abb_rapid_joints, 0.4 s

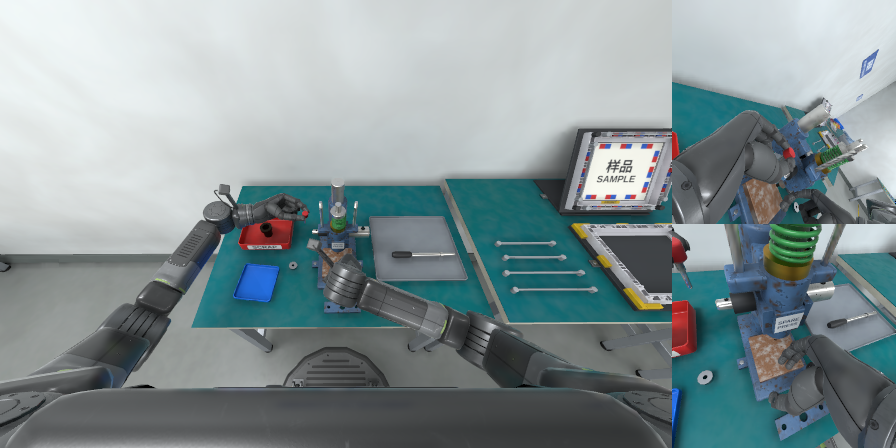R joints 25 16 -67 113 -3 -97 118, 357 9 829, 12 42 -90, 74 -64 -20, 44, tips 15 17 124, 24 76 125, 6 77 126, -10 40 66, -21 39 60. L joints 27 30 -27 76 118 -60 3, 479 95 957, -36 -92 -12, -93 36 7, 4, tips 15 -33 124, 17 -60 125, 6 -45 62, -10 -42 56, -22 -42 51. Torso joints 359. Base. Head 0 52. Camera 69 1 1443, 61 0 -79, 0 -100 0
T_ROB_R: MoveAbsJ [25.1,16.5,-67.0,113.1,-2.6,-97.1,117.6], vmax, fine, tool0;
T_ROB_R: g_MoveTo 44.5;
T_ROB_R: Set_thumb [14.9,16.9,124.4];
T_ROB_R: Set_index [23.8,76.3,125.2];
T_ROB_R: Set_middle [6.0,76.5,125.5];
T_ROB_R: Set_ring [-9.8,40.4,66.3];
T_ROB_R: Set_little [-21.5,38.8,59.8];
T_ROB_L: MoveAbsJ [26.9,30.0,-27.0,75.7,118.0,-59.6,3.4], vmax, fine, tool0;
T_ROB_L: g_MoveTo 4.4;
T_ROB_L: Set_thumb [15.2,-33.0,123.9];
T_ROB_L: Set_index [16.9,-59.9,125.2];
T_ROB_L: Set_middle [6.4,-44.9,62.3];
T_ROB_L: Set_ring [-10.3,-41.9,56.3];
T_ROB_L: Set_little [-21.9,-41.6,51.0];
Set_torso [358.7];
Set_base [0.0,0.0,0.0];
Set_head [-0.1,52.0];

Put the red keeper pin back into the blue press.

T_ROB_R: MoveAbsJ [25.1,16.4,-67.0,113.0,-2.6,-97.2,117.6], vmax, fine, tool0;
T_ROB_R: Set_thumb [14.3,16.7,124.4];
T_ROB_R: Set_middle [6.0,76.9,125.5];
T_ROB_R: Set_ring [-9.8,39.9,66.0];
T_ROB_R: Set_little [-21.3,38.8,59.9];
T_ROB_L: MoveAbsJ [21.0,27.9,-26.0,82.1,120.5,-54.0,8.2], vmax, fine, tool0;
T_ROB_L: g_MoveTo 0.0;
T_ROB_L: Set_thumb [17.0,-48.4,119.1];
T_ROB_L: Set_index [18.5,-44.6,119.8];
T_ROB_L: Set_middle [6.4,-44.9,62.2];
T_ROB_L: Set_ring [-10.6,-42.1,56.3];
T_ROB_L: Set_little [-21.2,-40.8,51.4];
Set_base [-0.1,0.1,0.0];
